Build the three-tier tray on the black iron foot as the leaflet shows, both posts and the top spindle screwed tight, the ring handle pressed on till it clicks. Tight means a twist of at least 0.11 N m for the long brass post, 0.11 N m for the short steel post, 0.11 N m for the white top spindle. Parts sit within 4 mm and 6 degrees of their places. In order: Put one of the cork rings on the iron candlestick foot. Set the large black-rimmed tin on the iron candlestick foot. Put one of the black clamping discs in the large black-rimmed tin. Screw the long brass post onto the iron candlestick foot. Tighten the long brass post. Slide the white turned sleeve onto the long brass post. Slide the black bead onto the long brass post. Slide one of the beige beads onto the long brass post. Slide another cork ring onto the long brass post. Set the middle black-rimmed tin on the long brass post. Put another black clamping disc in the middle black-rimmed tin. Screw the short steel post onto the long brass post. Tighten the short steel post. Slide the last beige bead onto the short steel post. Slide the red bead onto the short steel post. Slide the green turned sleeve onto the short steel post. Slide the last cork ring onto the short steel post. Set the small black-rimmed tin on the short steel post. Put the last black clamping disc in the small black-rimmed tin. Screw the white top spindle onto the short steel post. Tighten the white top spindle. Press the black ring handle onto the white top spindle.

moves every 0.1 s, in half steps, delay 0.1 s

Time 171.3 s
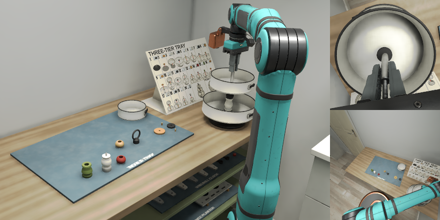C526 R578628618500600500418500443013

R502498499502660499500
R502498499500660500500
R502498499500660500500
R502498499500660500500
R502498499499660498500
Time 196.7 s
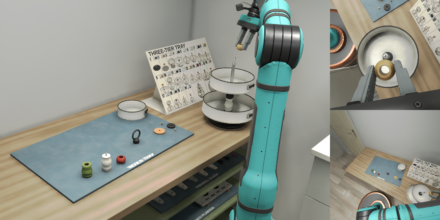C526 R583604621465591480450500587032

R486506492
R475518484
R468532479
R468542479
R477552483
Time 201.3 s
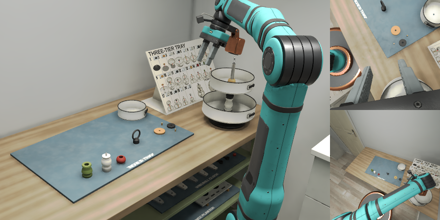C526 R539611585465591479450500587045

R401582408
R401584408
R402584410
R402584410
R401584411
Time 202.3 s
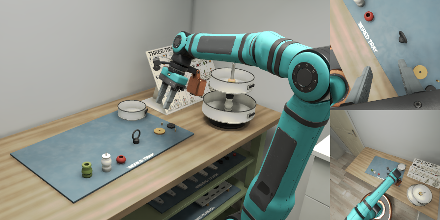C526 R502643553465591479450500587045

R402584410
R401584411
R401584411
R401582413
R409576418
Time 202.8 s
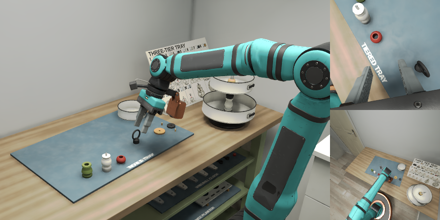C526 R483659536465592480450500587045

R421568427
R439552443
R456538458
R475524475
hold
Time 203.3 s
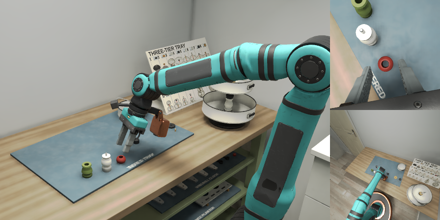C526 R470671524465591480450500587045

hold
hold
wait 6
R504508498
R504520498
R504538498
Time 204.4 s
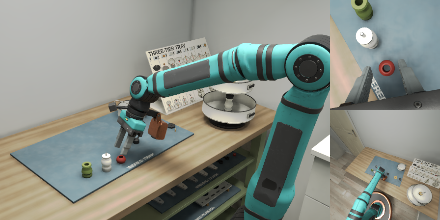C526 R469672524465591479450500587045

R502548499
R502550499
R502542499
R502528499
hold
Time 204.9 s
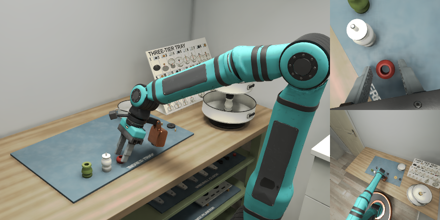C526 R469680524465591479450500587045

hold
hold
hold
R502498499500500500460
R502498499500500500460
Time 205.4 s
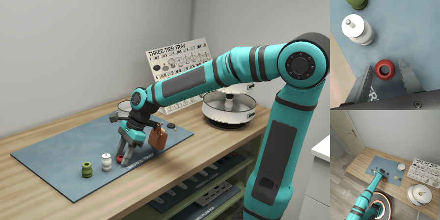C526 R469682524465591479450500587045

R502498499500500500460
hold
R502494499
R509480504
R518460513
R541438532
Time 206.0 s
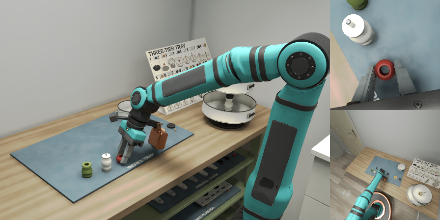C526 R469681524465591479450500587032

R563422552
R583412568
R594406578
R600404582
R601402584
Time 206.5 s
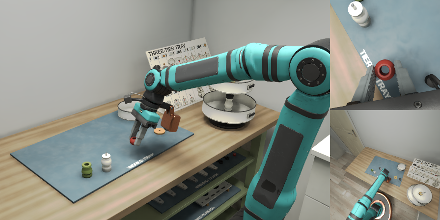C526 R482667535464591479450500587032

R602402585
R602402585
R602402585
R602402585
R600402586
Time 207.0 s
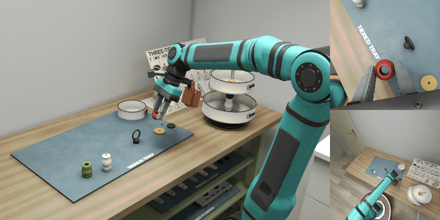C526 R501649551464591479450500587032

R600402586
R602402585
R602402585
R602402585
R602404585
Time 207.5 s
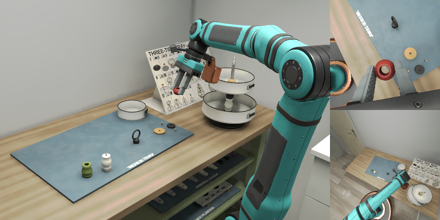C526 R520631567464591479450500587032

R602404585
R602404585
R603408587
R604414589
R609432593
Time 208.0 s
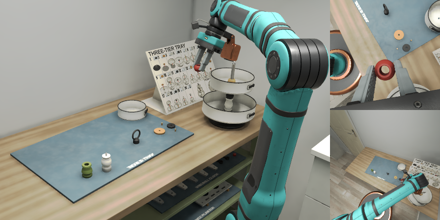C526 R539613583464591480450500587032

R616448598
R621462602
R623470603
R624474605
R621478602
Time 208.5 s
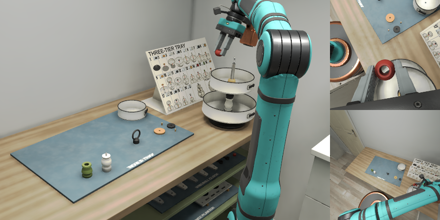C526 R560604601464591479450500587032

R612488596
R600498586
R578506567
R557510549
R533508527
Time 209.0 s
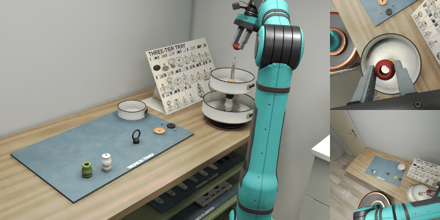C526 R580603618464591479450500587032

hold
hold
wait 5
R496498497
hold
hold
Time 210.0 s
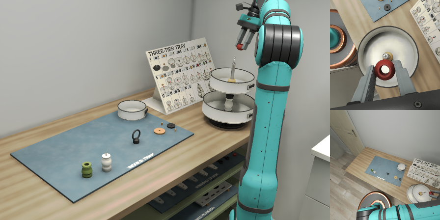C526 R583604621465591479450500587032

R488506491
R478516485
R468530479
R468538479
R475548484
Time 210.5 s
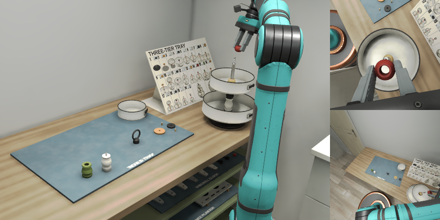C526 R580606619465591479450500587032

R485552490
R493550495
R498542496
R501534497
R501530497
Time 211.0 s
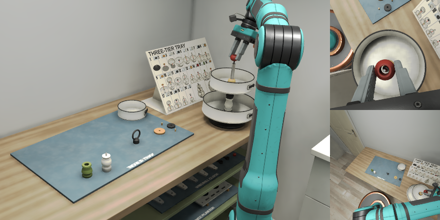C526 R577615618465591479450500587032

R499536498
R499548498
R499566498
R499578498
R499576498
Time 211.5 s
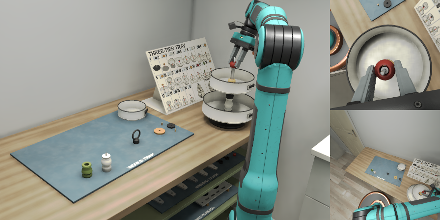C526 R577623618465591479450500587032

R499562498
R499540498
R499520498
hold
hold
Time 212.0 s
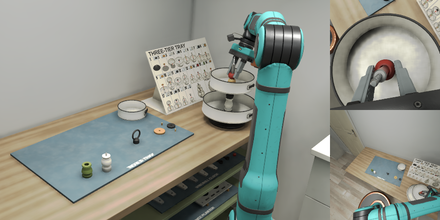C526 R577634618465591479450500587032

hold
R499498498500500500513
hold
hold
hold
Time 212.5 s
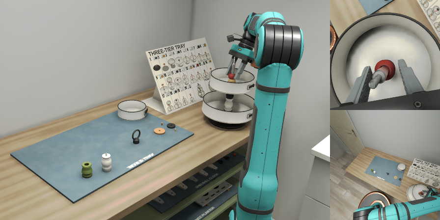C526 R577635618465591479450500587045

R499494498
R499478498
R498456496
R497422495502498499500
R493392492
R490370490
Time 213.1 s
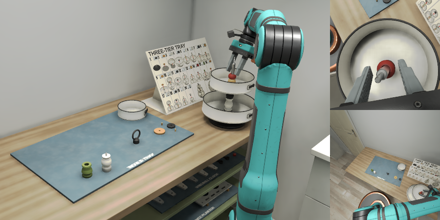C526 R577628617465591479450500586045

R488364486500498500500
R483380482500496500500
R475404475502494499500
R458442461501490497500
R439474443503486496500
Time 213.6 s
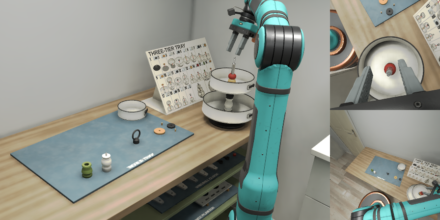C526 R574606615466592479448500585045

R419502424503482494500
R402520410505478493500
R393528402507476492500
R389532399507474492500
R389536399508474493500
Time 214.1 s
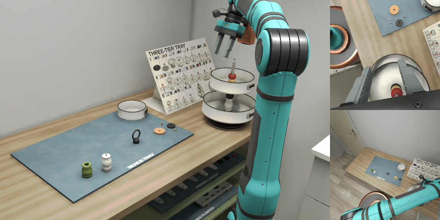C526 R558607601473594478437500578045

R389538399506474494500
R389542399506474494500
R391546398506474494500
R390548401509476495500
R392550400509476495500
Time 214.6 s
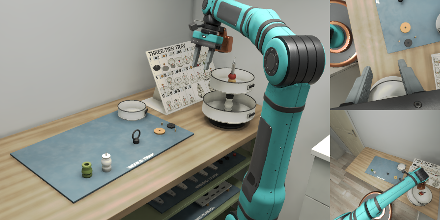C526 R537615582481596478425501566045

R391550402509476495500
R390550401509476495500
R391552402507476496500
R390552401507474496500
R390552401508474498500
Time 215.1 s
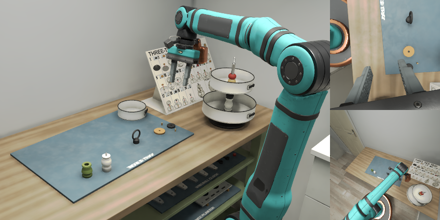C526 R516625564489598481416501554045

R388552402508474498500
R390550401510476497500
R389550403510476497500
R389550403508476498500
R389550403508476498500
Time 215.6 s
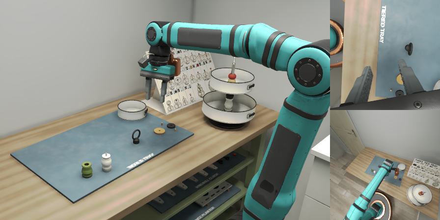C526 R495635546495599486408501539045

R388550402509476500500
R388552402509476500500
R388552402509474500500
R388552402509474500500
R387552403509474500500
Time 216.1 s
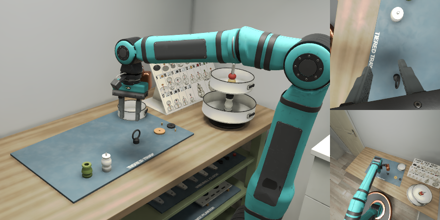C526 R474645529499600491403501523045

R387550403509476500500
R388550402507476501500
R390550405507476501500
R402554415507478501500
R419556428505482502500
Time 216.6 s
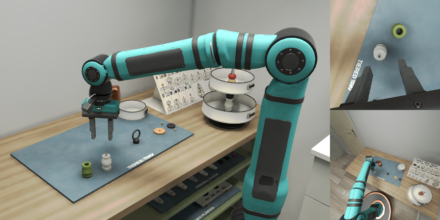C526 R453655511501600497400501507045

R441552448504488503500
R460544465504492503500
R478528480501496502500
hold
hold
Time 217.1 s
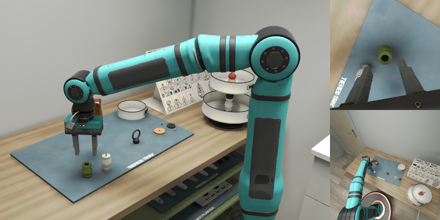C526 R443664503500600500400500500045

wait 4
R504498498
hold
hold
R504508498
R504520498
R506538499
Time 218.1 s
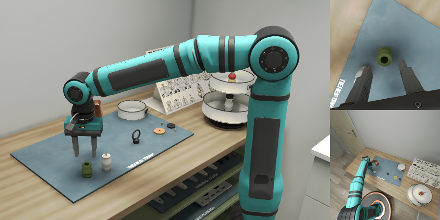C526 R443665503500600500400500500045

R504548500
R504548498
R504542498
R504528498
R502514499
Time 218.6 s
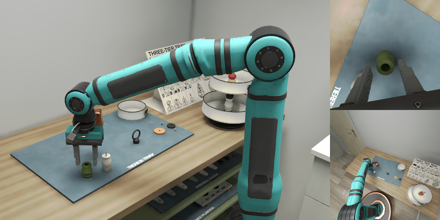C526 R444673503500600500400500500045

hold
hold
hold
R501498497500500500460
R501498497500500500460
R501498497500500500466
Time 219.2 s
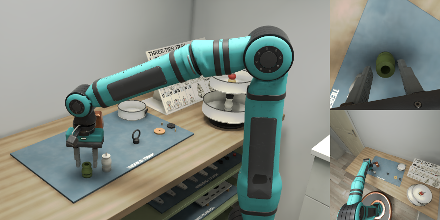C526 R444675503500600500400500500034

hold
R502494499
R504478500
R506456503
R511420508501498502500
R516392512500496500500
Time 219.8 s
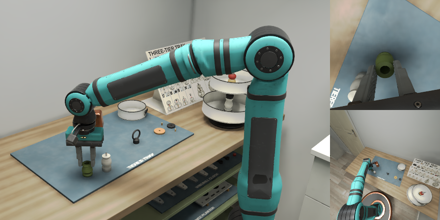C526 R444673503500600500400500500029

R524376519500494500500
R532378526500492500500
R552394544500488500500
R574412564500482500500
R594430583502478499500
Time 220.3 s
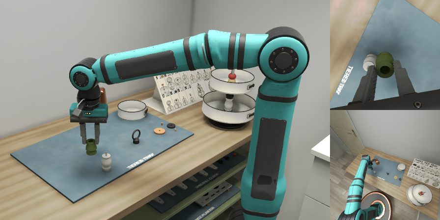C526 R448652507500600500400500496029

R606438592502476499500
R611444597502476499500
R614446599502476499500
R614446599502474499500
R615446601502474499500
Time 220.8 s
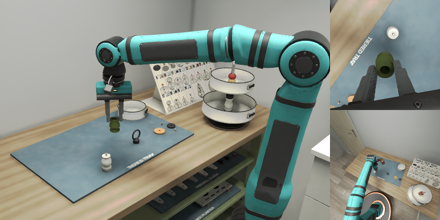C526 R467641524500600499402500481029

R615446601502474499500
R615448601502474499500
R615448601502474499500
R615448601502474499500
R613446602502474499500
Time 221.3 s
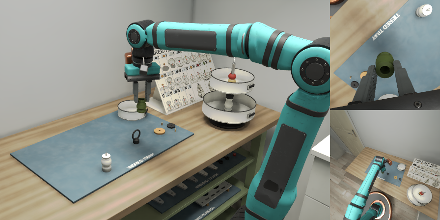C526 R488631543499600499406499465029

R615446601502474499500
R615446601502474499500
R615446601502474499500
R613448602502474499500
R613448602501474497500
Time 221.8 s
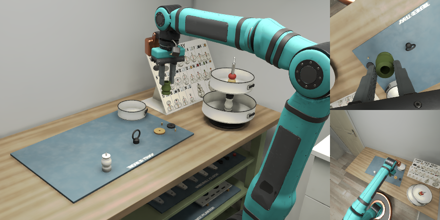C526 R509621561499600499414499450029

R613448602501474497500
R613446602503474496500
R615446601502474499500
R613448602502474499500
R613448602502474499500
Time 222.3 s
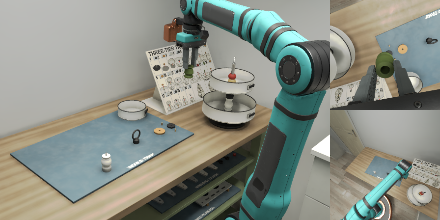C526 R530611580499600499423499436029

R613448602501474497500
R614448604501474497500
R615448601501474497500
R613448602502474499500
R612450600502474499500
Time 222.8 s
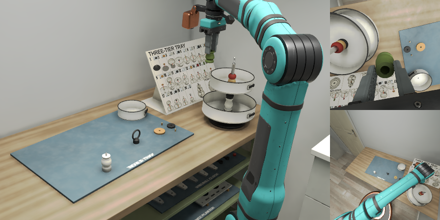C526 R552602599499600500435499424029

R604460593502476499500
R594476583501478497500
R574492564501484497500
R553502546501488497500
R531504526
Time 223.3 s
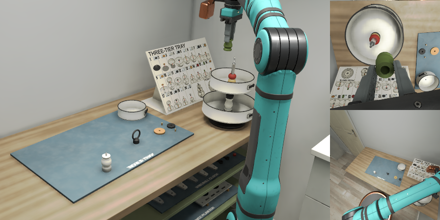C526 R571595616500600500448500415029

R516502512
R506500503500498500500
hold
hold
hold
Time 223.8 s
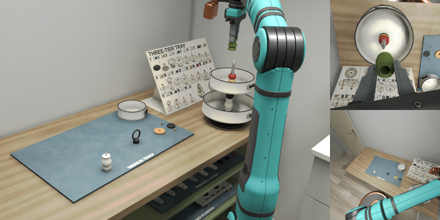C526 R575596620500600500450500413029

hold
hold
R499498498
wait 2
R507508492
R516520487
R521534484
R522544486
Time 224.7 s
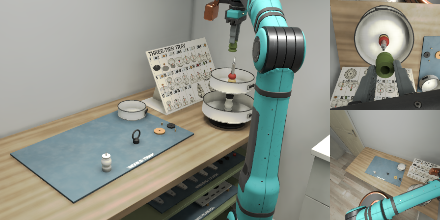C526 R576598619500600500450500413029

R515552490
R510554492
R504548495
R501538497
R501530497
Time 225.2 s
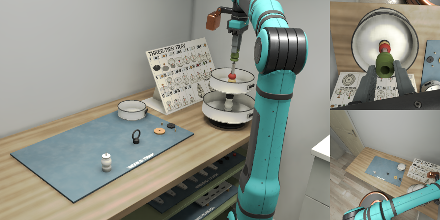C526 R578607618500600500450500413029

R499530498
R501540497
R499552498
R499558498
R499552498
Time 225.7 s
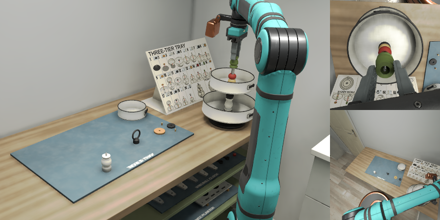C526 R578615618500600500450500413029

R501536497
R501518497
hold
hold
hold
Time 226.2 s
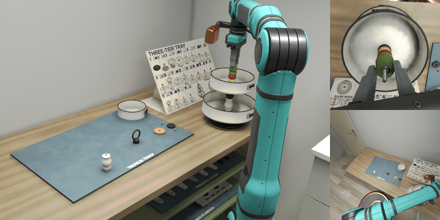C526 R578621618500600500450500413029

R499498498500500500516
hold
hold
hold
R501494497
R499478498
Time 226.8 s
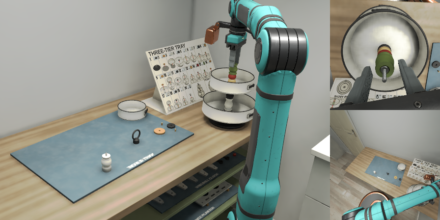C526 R578621618500600500450500413045

R498456496
R493428495
R485408490
R469410481500498500500
R451426473500494500500
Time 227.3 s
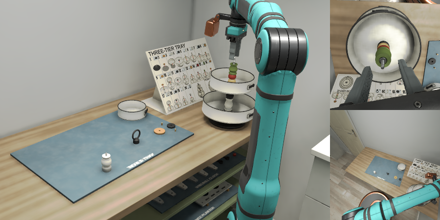C526 R577611617500600500450500413045

R430466464500492500500
R414502456500490500500
R403542449500490500500
R397570445500490500512
R393586443501490502500
